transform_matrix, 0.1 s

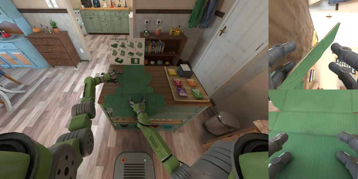R 550 -19 929, 95 18 -27, 19 -98 0, 80, tips 18 -48 147, 18 48 147, -18 49 146, -18 -47 146. L 753 147 1012, 56 -81 -20, 11 -17 98, 56, tips 18 36 147, 18 -36 147, -18 -38 147, -18 36 147. Base. Head 0 50. Camera 108 0 1578, 64 0 -77, 0 -100 0
right matrix: 0.261 0.187 0.947 0.550 0.051 -0.982 0.180 -0.019 0.964 0.001 -0.266 0.929; gripper: 0.080; thumb: 0.018 -0.048 0.147; index: 0.018 0.048 0.147; middle: -0.018 0.049 0.146; ring: -0.018 -0.047 0.146
left matrix: 0.824 0.110 0.555 0.753 0.566 -0.167 -0.807 0.147 0.003 0.980 -0.200 1.012; gripper: 0.056; thumb: 0.018 0.036 0.147; index: 0.018 -0.036 0.147; middle: -0.018 -0.038 0.147; ring: -0.018 0.036 0.147
base: 0.000 0.000 0.000
head: 0.001 0.874

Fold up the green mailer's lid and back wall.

right matrix: 0.276 0.183 0.944 0.549 0.050 -0.983 0.176 -0.020 0.960 -0.001 -0.280 0.921; middle: -0.018 0.046 0.146; ring: -0.018 -0.050 0.146
left matrix: 0.887 0.044 0.459 0.722 0.462 -0.089 -0.883 0.148 0.002 0.995 -0.099 1.055; middle: -0.018 -0.032 0.146
head: 0.003 0.874
